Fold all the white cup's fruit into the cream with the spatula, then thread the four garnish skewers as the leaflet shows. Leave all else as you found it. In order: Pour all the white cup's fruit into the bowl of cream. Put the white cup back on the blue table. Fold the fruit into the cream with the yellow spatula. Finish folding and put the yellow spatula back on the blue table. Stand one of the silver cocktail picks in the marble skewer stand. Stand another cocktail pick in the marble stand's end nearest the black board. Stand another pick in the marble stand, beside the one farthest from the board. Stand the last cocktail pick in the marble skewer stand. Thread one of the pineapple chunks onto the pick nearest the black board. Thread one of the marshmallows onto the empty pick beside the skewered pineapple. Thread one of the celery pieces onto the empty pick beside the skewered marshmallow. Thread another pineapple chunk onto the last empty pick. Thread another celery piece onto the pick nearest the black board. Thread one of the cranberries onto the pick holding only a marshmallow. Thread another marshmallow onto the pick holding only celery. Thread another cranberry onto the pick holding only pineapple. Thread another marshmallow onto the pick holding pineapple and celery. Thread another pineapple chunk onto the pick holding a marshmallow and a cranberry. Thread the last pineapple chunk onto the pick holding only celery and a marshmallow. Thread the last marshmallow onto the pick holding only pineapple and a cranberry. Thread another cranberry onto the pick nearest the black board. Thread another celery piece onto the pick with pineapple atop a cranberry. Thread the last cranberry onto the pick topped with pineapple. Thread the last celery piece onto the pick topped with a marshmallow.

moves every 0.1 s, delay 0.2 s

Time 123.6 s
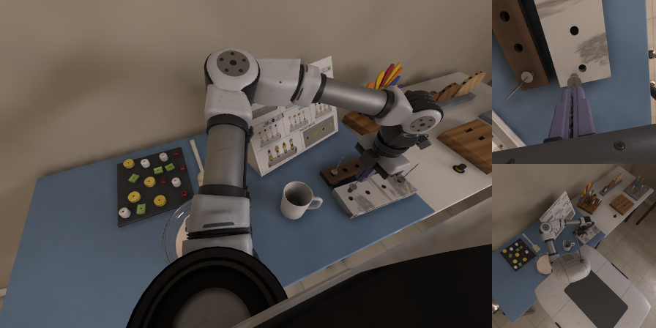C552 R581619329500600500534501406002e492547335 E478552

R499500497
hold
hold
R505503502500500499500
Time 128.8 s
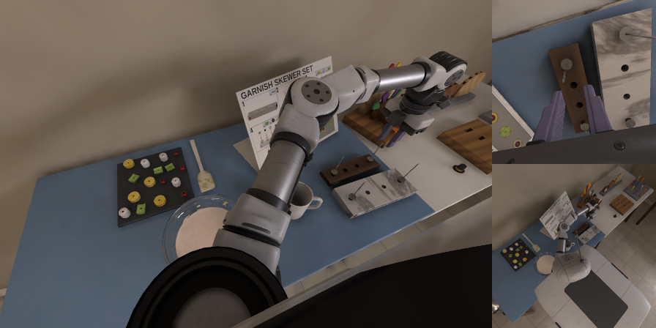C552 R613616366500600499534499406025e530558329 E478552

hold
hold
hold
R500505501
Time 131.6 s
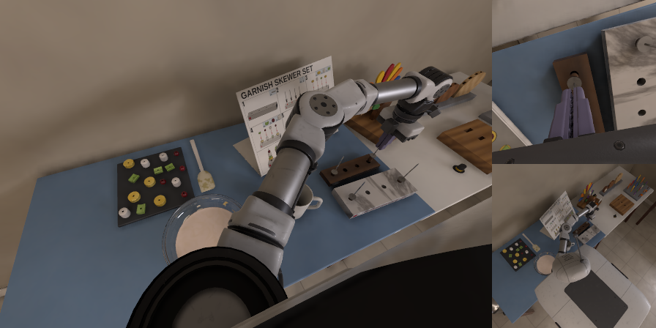C552 R614621367500600500534500406002e531562329 E478552

R496494460
R495498451
R495500452500500501500
R496500460
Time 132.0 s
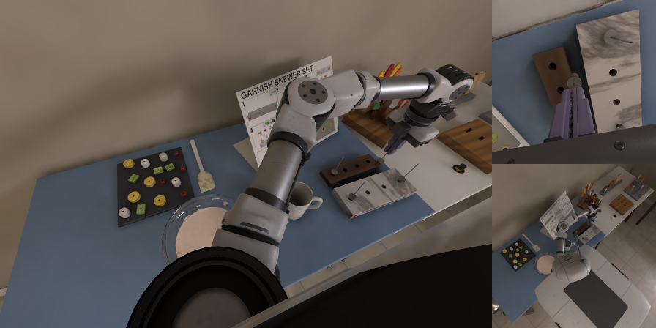C552 R613619352500600500534500406002e524556332 E478552

R498500472
R499500483
R500500491
R500500497
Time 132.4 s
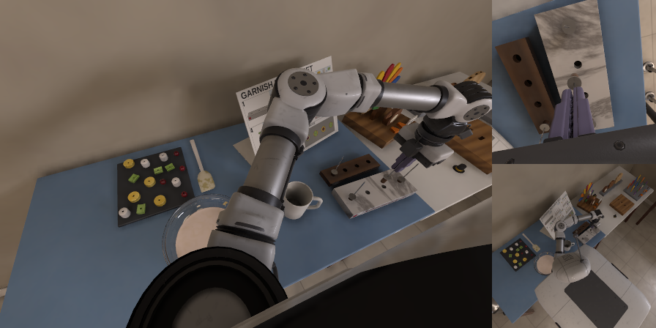C552 R611619338499600500534501406002e521554332 E478552

hold
hold
R505503501
R509506503
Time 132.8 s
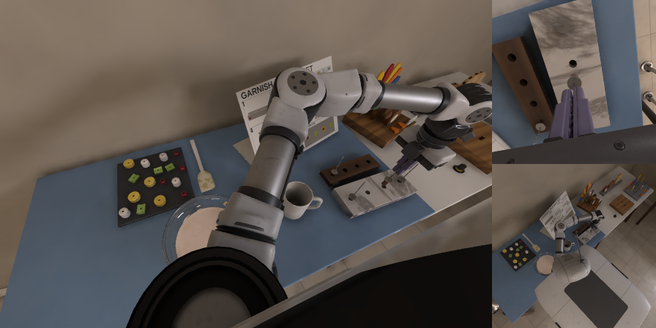C552 R611619338499600500534500406002e521554332 E478552

R509509503500500499500
R507510502
R503507501
R501503501
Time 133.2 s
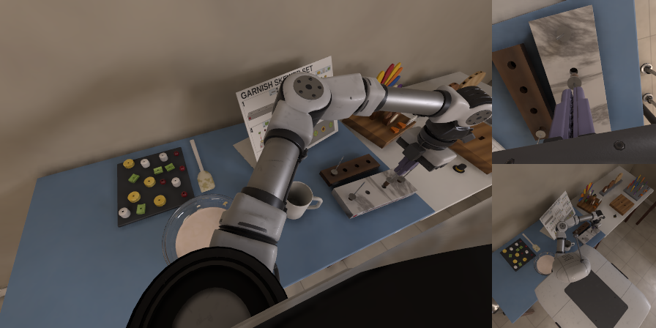C552 R615622339500600500534500406002e524556331 E478552

hold
hold
hold
R500503499
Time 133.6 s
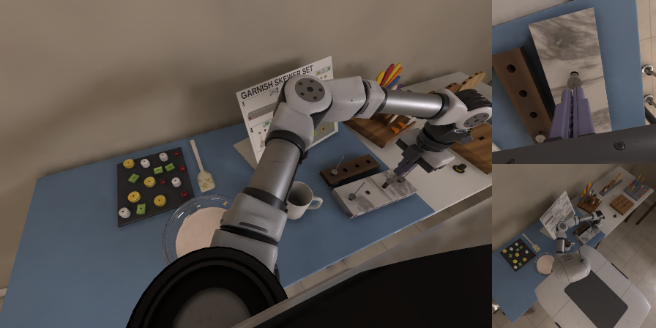C552 R615623339500600500534500406002e525557331 E478552

R500505499499500501500
R500506500
R500505500
R500506500
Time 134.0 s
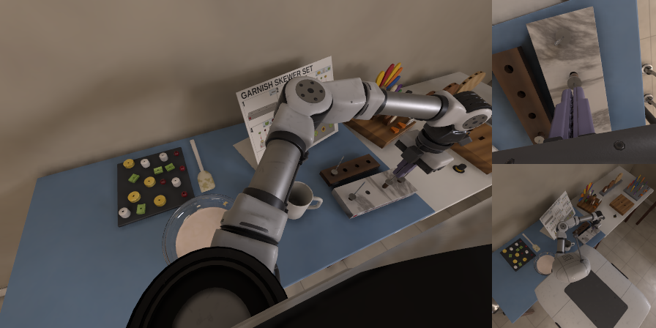C552 R615625339500600499534500406002e525558331 E478552

R500507499
R500506500
R500506500
R500506499
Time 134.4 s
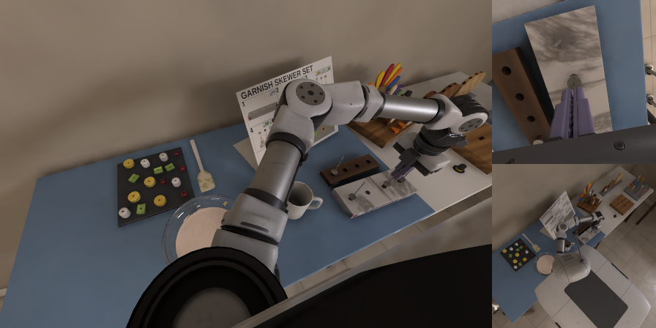C552 R615627339500600500534500406002e525559331 E478552

R500506499
R500504499
R500500500
hold
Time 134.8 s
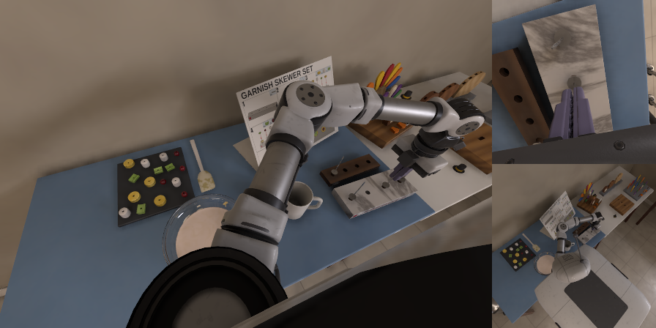C552 R615629339500600500534500406002e525560332 E478552

hold
hold
hold
hold
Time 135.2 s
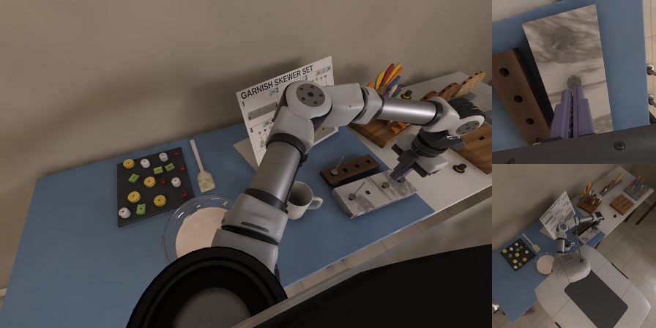C552 R615628339500600500534500406002e525559332 E478552

R500500499500500500523
hold
hold
R500500500
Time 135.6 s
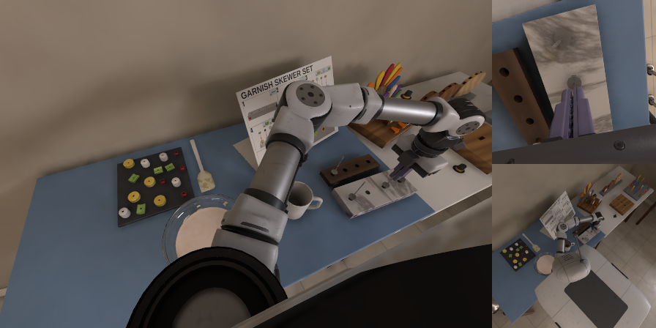C552 R615628339500600500534500406008e525559332 E478552

hold
hold
R500497500
R500492500
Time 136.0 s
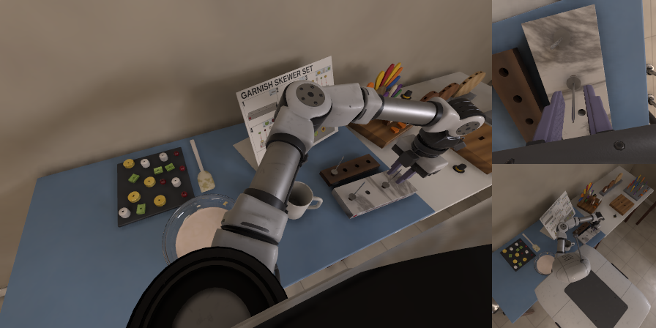C552 R615628339500600500534500406025e525559332 E478552

R500482500
R500471500
R495469502
R488475505
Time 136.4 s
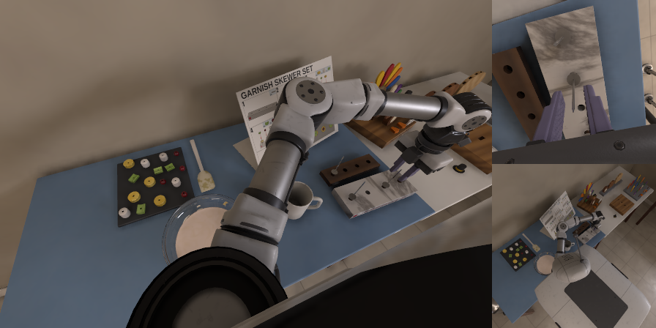C552 R615621339500600500534500406025e525556331 E478552

R476485508
R464495512
R453501517
R447503519
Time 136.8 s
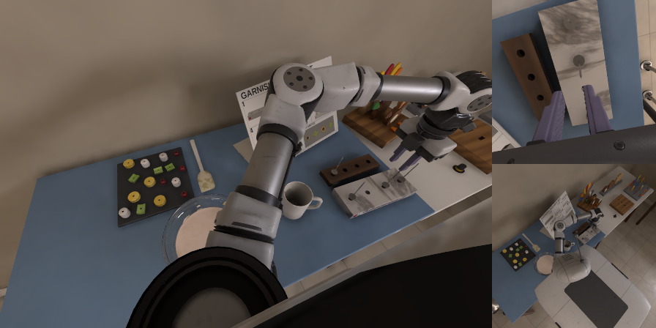C552 R605614342500600500534500406025e515551333 E478552

R448504518500499500500
R454504516
R465503512500500500500
R477501508
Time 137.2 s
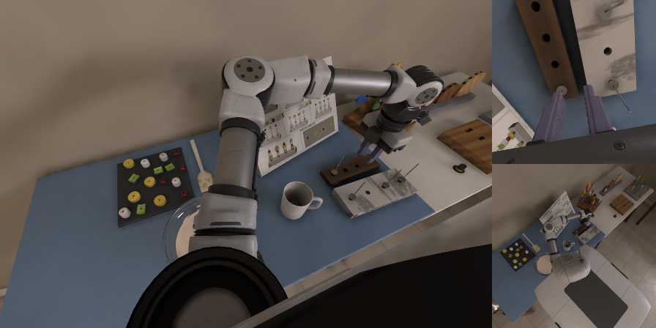C552 R582616350500600500535500406025e494550336 E478552

R488500504
hold
hold
hold
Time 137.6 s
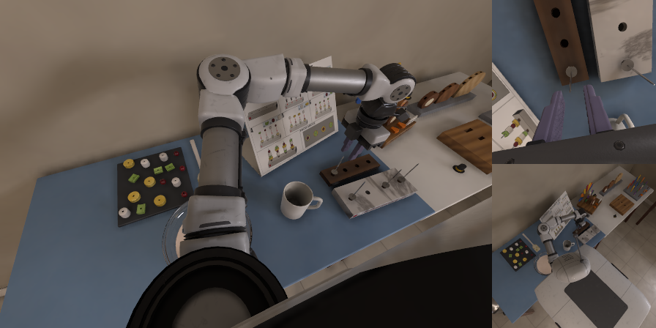C552 R577616352500600500534500406025e488550335 E478552

R500505502
R499510504
R499516504
R499520503500500501500
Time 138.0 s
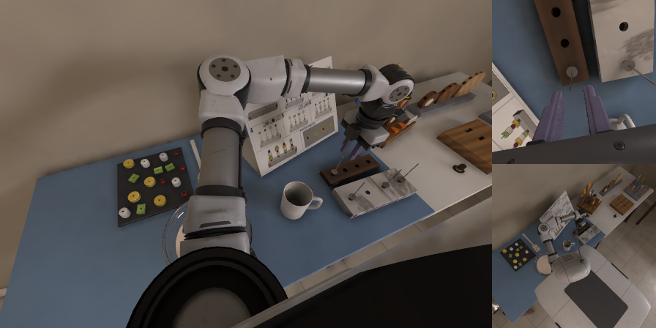C552 R577618353500600500534500406025e488551336 E478552

R499523501
R500523500
R500519500
R500512500
